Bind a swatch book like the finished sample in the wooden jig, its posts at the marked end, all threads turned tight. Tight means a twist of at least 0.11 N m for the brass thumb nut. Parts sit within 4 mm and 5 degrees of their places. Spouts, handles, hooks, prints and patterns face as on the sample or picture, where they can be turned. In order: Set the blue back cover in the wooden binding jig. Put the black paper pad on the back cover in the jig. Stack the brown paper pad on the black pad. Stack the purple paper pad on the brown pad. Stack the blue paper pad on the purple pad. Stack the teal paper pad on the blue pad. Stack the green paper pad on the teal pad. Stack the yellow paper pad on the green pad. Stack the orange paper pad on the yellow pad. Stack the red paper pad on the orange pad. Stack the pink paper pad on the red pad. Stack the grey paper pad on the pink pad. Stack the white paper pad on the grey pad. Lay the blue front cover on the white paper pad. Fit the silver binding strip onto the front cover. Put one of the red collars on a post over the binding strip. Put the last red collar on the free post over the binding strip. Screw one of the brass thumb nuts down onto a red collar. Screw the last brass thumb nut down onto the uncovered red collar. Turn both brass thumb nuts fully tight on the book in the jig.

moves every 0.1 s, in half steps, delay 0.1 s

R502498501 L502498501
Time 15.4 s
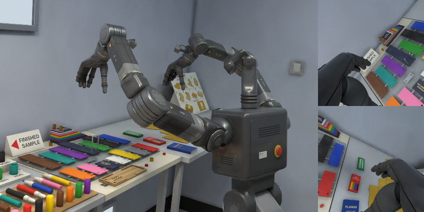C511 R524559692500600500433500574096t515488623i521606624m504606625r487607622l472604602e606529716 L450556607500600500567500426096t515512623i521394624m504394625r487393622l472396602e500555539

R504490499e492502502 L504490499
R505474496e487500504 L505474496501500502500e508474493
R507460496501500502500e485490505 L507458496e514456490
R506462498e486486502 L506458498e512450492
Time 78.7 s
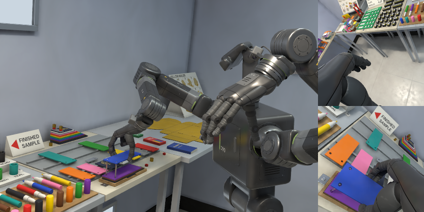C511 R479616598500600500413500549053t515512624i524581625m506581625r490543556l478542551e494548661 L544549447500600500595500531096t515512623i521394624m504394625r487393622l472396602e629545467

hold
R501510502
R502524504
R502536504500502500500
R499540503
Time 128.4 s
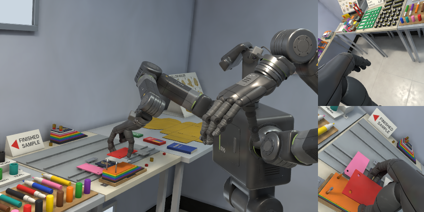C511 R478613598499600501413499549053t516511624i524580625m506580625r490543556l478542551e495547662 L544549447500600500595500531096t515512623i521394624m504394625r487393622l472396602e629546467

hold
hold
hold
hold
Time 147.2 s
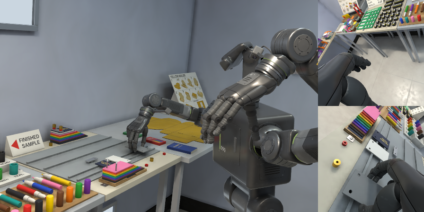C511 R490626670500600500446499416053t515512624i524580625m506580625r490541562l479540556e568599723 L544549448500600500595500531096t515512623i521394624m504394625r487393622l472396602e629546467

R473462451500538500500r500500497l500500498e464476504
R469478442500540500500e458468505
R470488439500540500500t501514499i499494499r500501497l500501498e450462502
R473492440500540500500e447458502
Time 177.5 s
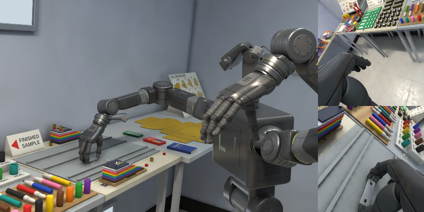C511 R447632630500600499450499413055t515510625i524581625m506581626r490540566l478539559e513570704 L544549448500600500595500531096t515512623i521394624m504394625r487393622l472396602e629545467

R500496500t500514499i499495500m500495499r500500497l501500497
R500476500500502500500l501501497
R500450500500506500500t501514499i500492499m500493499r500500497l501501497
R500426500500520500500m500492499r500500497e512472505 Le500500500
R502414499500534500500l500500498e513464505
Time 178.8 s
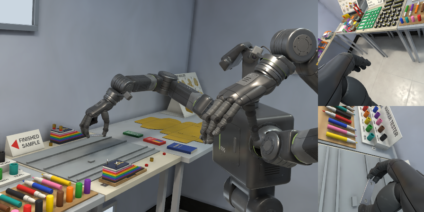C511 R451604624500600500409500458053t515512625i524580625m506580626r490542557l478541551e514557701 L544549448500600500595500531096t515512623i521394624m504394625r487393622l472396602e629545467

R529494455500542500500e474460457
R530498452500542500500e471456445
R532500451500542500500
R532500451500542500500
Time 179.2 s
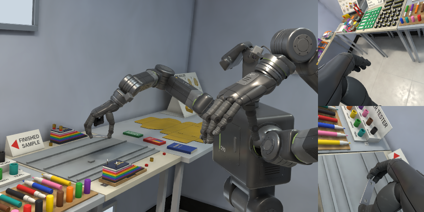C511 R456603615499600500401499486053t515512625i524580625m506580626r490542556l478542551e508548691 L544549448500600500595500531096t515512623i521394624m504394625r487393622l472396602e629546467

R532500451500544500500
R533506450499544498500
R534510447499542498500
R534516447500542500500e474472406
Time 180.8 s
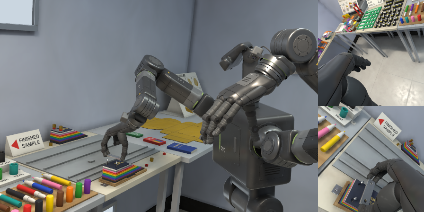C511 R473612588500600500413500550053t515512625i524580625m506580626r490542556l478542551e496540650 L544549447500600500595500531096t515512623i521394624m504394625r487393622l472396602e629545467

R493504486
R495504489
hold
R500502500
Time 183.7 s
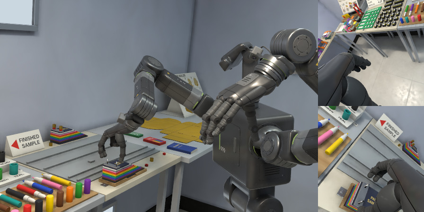C511 R471610584500600500414500550062t515508625i524585625m506585626r490540564l479539559e496539648 L544549447500600500595500531096t515512623i521394624m504394625r487393622l472396602e629545467

hold
hold
hold
R501498502t500498500i499503500m500495498
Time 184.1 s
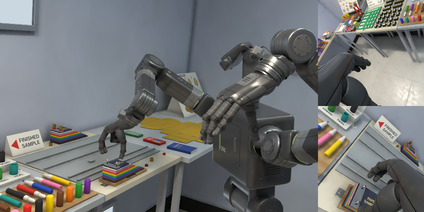C511 R471609585500600500414500550062t515508625i524585625m506585626r490540566l478539559e496539648 L544549447500600500595500531096t515512623i521394624m504394625r487393622l472396602e629545467

Rt499492501i496510501m499481489
Rt500485500i494517500m499462468
R501498502t500483498i494517498m500465460
Rt500487497i494510497m501479461
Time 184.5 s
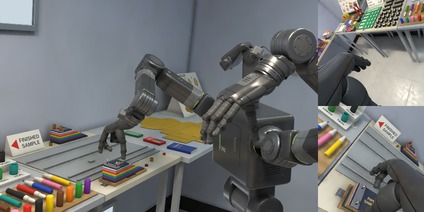C511 R471609585500600500414500550066t515495625i519602625m505549597r490540566l478539559e496539648 L544549447500600500595500531096t515512623i521394624m504394625r487393622l472396602e629545467

Rt500493498m501494478
Ri498503499
Rm500500497
hold
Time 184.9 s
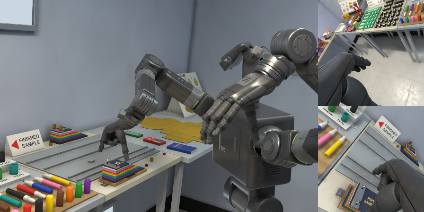C511 R471609584500600500414500550071t515488623i515604624m506544575r490540566l478539559e496539648 L544549447500600500595500531096t515512623i521394624m504394625r487393622l472396602e629545467

hold
hold
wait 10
R496498520500498500500t500508502i500497501
R490498543500494500500t500513502i500492502
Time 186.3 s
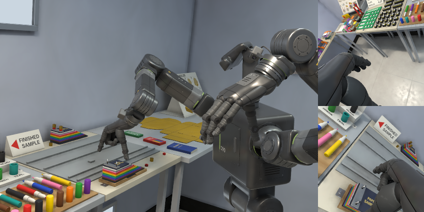C511 R471609585500600500413500550070t515489623i515605624m506544575r490540566l478539559e496539649 L544549447500600500595500531096t515512623i521394624m504394625r487393622l472396602e629545467

R483504573500490500500t500515500i500488501
R478510596500486500500t500512496i500489500e513512598
R475516608500482500500t500509492e522518616
R478516609500478500500t501511484i500493491e532526623
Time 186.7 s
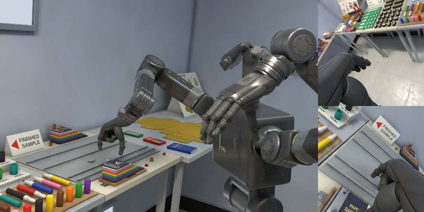C511 R467611602500600500409500542046t515506621i515590625m506544575r490540566l478539559e499541668 L544549448500600500595500531096t515512623i521394624m504394625r487393622l472396602e629545467

R481516610500476500500t501510486i501489483e541538627
R485516610500474500500t501512489i501489483e551548626
R492516611500472500500t501512496i501490490e562568630
R499518610500470500500t501508499i501490497e574586626
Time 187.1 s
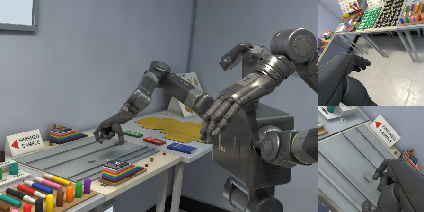C511 R464614624500600500403500524025t517520607i516577608m506544575r490540566l478539560e509551694 L544549447500600500595500531096t515512623i521394624m504394625r487393622l472396602e629545467

R508520610500466500500i501490500e593588621
R518522609500462500500t500500499i501495500e610596611
R533520602500462500500i500496500e620606594
R543520597500462500500e630610574
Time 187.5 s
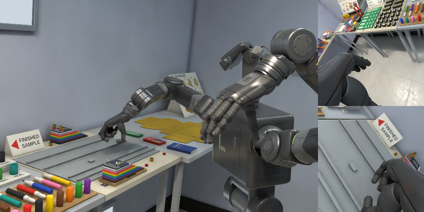C511 R467619646500600500400500499017t517524606i517568608m506544575r490540566l478539560e530571716 L544549448500600500595500531096t515512623i521394624m504394625r487393622l472396602e629546467

R557520588500462500500t500502500e634608554
R568522583500462500500t500501500
R581522574500462500500t500502500i501497499m500500499r500500499l500500499
R587520564500464500500t500501500i500500499m501500500r500501500l501500500e640590500
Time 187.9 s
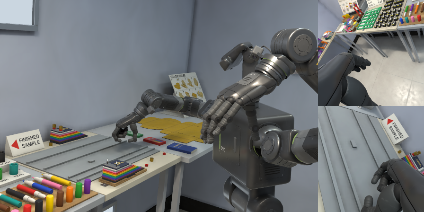C511 R480623663500600499404499473015t517525606i517566608m506544574r490540566l478539559e558592724 L544549448500600500595500531096t515512623i521394624m504394625r487393622l472396602e629546467

R593520557502468499500t500501500i500498499m500500499r500501500e633578485
R595518551502472499500t500502500i499501500m500500501r500500501l500500501e627568473
R598518545501474497500e624558463
R600518540501476497500e620546454
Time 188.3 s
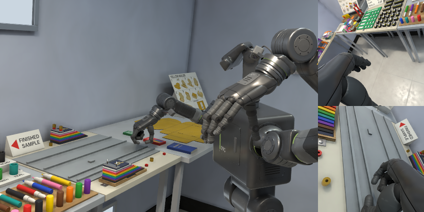C511 R500627673499600500411499454012t517527606i517566607m506543574r490540566l479539560e585607719 L545549448500600500595500531096t515512623i521394624m504394625r487393622l472396602e629545467

R601518537501478497500i500501500e618536446
R595518534501482497500e613522444
R567520523499488498500e597468466
R536524514499492498500e580392499
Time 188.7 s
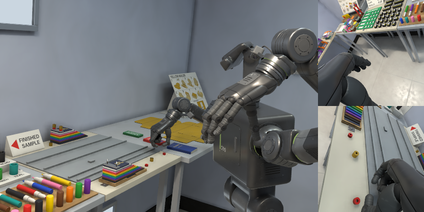C511 R518630680499600499417499444012t517528606i517567607m506543575r490540566l478539560e607610709 L545549448500600500595500531096t515512623i521394624m504394625r487393622l472396602e629545467

R515522508e554360514
R507512505e529406508
R501504502e507466501
hold
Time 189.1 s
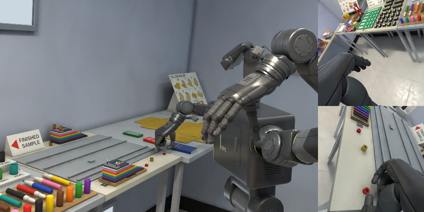C511 R521633681500600499418500442012t517528606i517567607m506543575r490540566l478539560e614591711 L545549448500600500595500531096t515512623i521394624m504394625r487393622l472396602e629545467

hold
hold
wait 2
R496502500
hold
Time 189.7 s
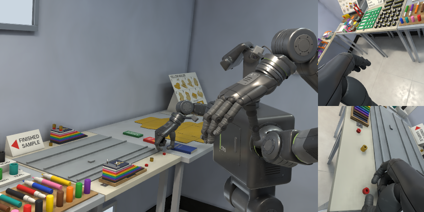C511 R521633681500600499418500442012t517528606i517567607m506543575r490540566l478539560e614591711 L545549448500600500595500531096t515512623i521394624m504394625r487393622l472396602e629545467

R497500499
hold
hold
R497512499
R499524498
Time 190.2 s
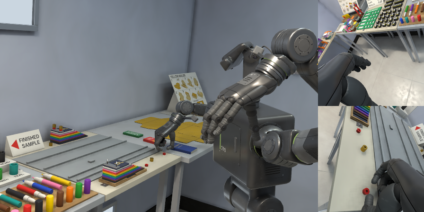C511 R521634681500600499418500442012t517528606i517567607m506543575r490540566l478539560e614591711 L545549448500600500595500531096t515512623i521394624m504394625r487393622l472396602e629545467

R499526498
R497522499
hold
R498504501
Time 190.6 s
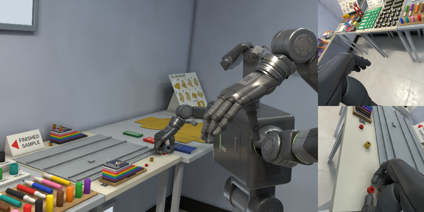C511 R521639680500600499418500442012t517528606i517567607m506543575r490540566l478539560e614591711 L545549448500600500595500531096t515512623i521394624m504394625r487393622l472396602e629545467

hold
Rt500505501i500496501
hold
Ri500496500
Ri501495500
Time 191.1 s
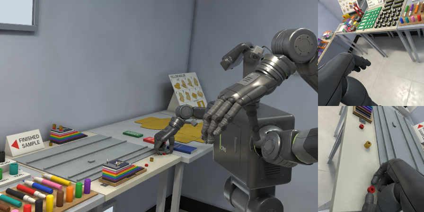C511 R521638680500600499418500442006t517532607i518563608m506543575r490540566l478539560e614591711 L545549448500600500595500531096t515512623i521394624m504394625r487393622l472396602e629545467

Ri501495500
Rt500501500
Rt500502499i500495500
Rt501499499i500499500
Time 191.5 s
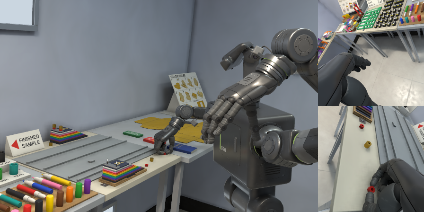C511 R521638680500600499418500442003t517533607i519559608m506543575r490540566l478539560e614591711 L545549448500600500595500531096t515512623i521394624m504394625r487393622l472396602e629545467

Rt501501499i500498499m500500498r500500498l501500498
Rt501502498i501498498m500500497r500500497
Rt500504499i500497499m500500497l501500497
Rm500500497r500500497l501500497
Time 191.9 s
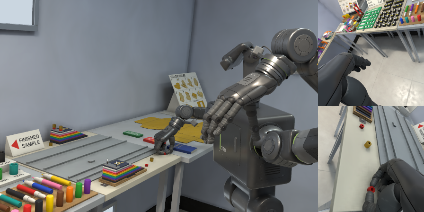C511 R521639680500600499418500442002t518534606i519558607m506544572r490540564l479539558e614591711 L545549448500600500595500531096t515512623i521394624m504394625r487393622l472396602e629545467

R497488499i500497499m500500497r500500497
R497468499t500503499m500500497r500500497l500500497
R477452494i501496499m500500497r500500497
R446446485m500500497l500501498e436486543
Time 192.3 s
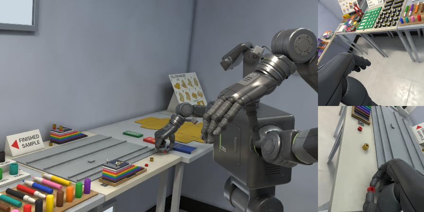C511 R519633680500600499418500442002t517534606i518558608m506544569r490540560l479539555e612589712 L545549448500600500595500531096t515512623i521394624m504394625r487393622l472396602e629545467

R417456476e396484556
R398472470t500504499m500500497r500501498l500501499e374482556
R391484465e365480547
R392486462e365480533
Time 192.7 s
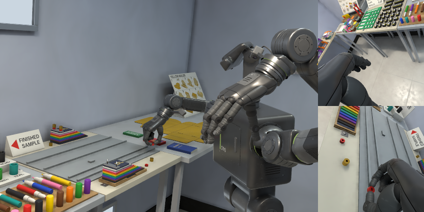C511 R501627674501600499418500442002t517534606i519558608m506544565r490541558l479540553e588586723 L544549448500600500595500531096t515512623i521394624m504394625r487393622l472396602e629545467

R395486458m500501499r499501499l500501499e370482522
R396484453e368482507
R401486444
R404484436
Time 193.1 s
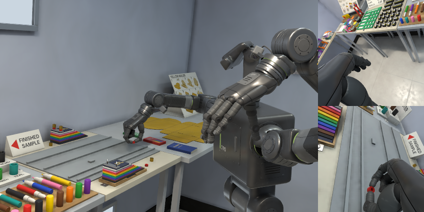C511 R480624665501600499418500442002t517534607i519558608m506545564r490541558l478541552e561582726 L545549448500600500595500531096t515512623i521394624m504394625r487393622l472396602e629546467

R413482427501500502500
R423484417
R439484408
R452482399
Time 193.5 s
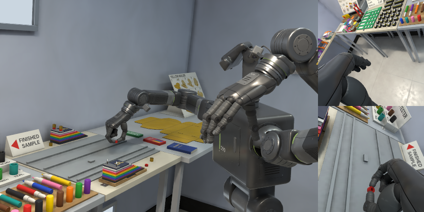C511 R464620648501600500418500442002t517534607i519558608m506545564r490541558l478541552e537578720 L544549448500600500595500531096t515512623i521394624m504394625r487393622l472396602e629545467

R467482393
R482482391e410478444
R494484389
R505484388
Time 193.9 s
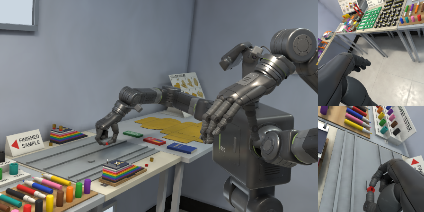C511 R460617626500600500418500442002t517534607i519558608m506545564r490541558l478541552e518574709 L544549448500600500595500531096t515512623i521394624m504394625r487393622l472396602e629545467

R512486389
R518484391
R519484390e435478423
R524486390e439474412
